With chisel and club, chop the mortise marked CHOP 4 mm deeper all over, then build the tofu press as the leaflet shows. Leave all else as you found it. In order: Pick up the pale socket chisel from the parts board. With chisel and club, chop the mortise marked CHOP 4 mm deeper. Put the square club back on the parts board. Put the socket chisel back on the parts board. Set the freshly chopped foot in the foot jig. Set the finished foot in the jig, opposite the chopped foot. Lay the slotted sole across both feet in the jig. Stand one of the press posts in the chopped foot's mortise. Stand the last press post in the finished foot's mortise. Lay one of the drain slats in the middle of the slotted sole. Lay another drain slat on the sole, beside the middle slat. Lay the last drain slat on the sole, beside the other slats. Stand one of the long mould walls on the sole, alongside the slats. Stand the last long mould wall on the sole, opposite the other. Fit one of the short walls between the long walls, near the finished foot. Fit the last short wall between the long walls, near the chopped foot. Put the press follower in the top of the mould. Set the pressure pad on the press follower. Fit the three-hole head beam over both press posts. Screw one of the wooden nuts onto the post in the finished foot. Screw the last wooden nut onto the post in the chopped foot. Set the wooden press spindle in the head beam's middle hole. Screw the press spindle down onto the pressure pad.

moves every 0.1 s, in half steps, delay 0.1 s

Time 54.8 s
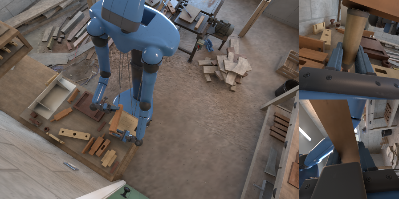C566 R456850375598487487512599494039e419844458 L442875332407500537537500593029e509834378

R484356504458492496500
R504546496514502504500
R518690488560510508500
R508580496526504502500
R488376506460494496500
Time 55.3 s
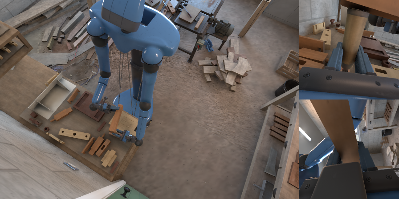C566 R456852375598488486512599496040e419844458 L442875332407500537537500593030e509834378

R480298508438488492500
R488372508458490494500
R496460502
hold
hold
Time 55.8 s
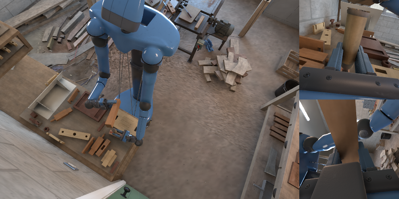C566 R454825376598482496516594469039e418843455 L442875332407499537537500593029e509834378

R498500502496496500500
R500518504502494502500
R510608494532502508500
R522708484566512512500
R516656492548510508500
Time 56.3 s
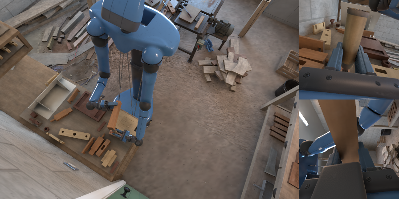C566 R456848376599488491512599495039e419844457 L442875332407500537537500593029e509834378

R494452504482498498500
R478312510444488492500
R492420504478494496500
R514626492542508506500
R520674492556512508500
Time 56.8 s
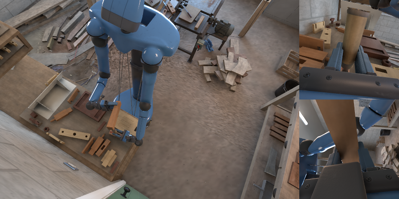C566 R455845376599487492512599491039e419844457 L442876332407500537537500593029e509834378

R500496502496500500500
R480324508446488492500
R486386506466492496500
R510588496530506506500
R522688490560512508500
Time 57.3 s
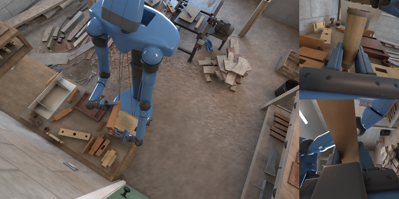C566 R454836376599486495513597481039e418843455 L442876332407500537537500593029e509834378

R504538498510502502500
R482346508450490494500
R478306512440486492500
R490392510466492494500
hold
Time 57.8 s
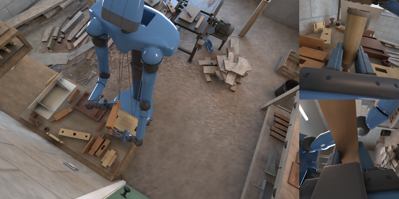C566 R453825377599483500516594469039e418843454 L442876332407500537537500593029e509834378

hold
hold
hold
hold
R500496500
hold
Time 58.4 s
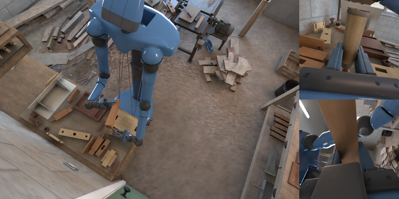C566 R453825378598482500517594470039e418843454 L442876332407500537537500593029e509834378

hold
hold
R496470478522496500500
R494444456548492500500
R492432446556490502500
R492434446556490500500
